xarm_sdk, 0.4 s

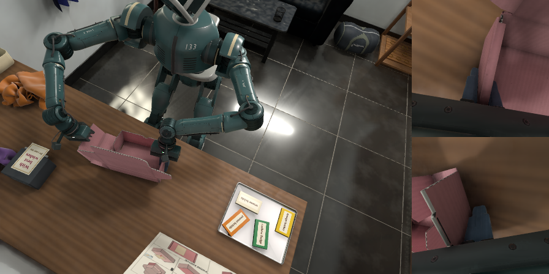R 537 -197 24, -4 43 -90, 8 -90 -43, 0. L 517 109 20, 39 3 -92, 10 -99 0, 9. Base. Camera 850 302 974, -49 -7 -87, -33 94 11
right.set_servo_cartesian([536.6, -197.2, 24.3, -154.3, 0.1, 4.9])
right.set_gripper_position(0)
left.set_servo_cartesian([517.3, 108.7, 20.0, 179.7, -22.9, 5.8])
left.set_gripper_position(72)
base.move(0.0, 0.0, 0.0)

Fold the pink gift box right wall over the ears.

right.set_servo_cartesian([537.1, -180.6, 51.8, -141.8, 0.0, 5.0])
right.set_gripper_position(108)
left.set_servo_cartesian([515.3, 108.4, -3.2, 179.8, -25.1, 5.7])
left.set_gripper_position(61)
base.move(0.2, 0.1, 0.0)
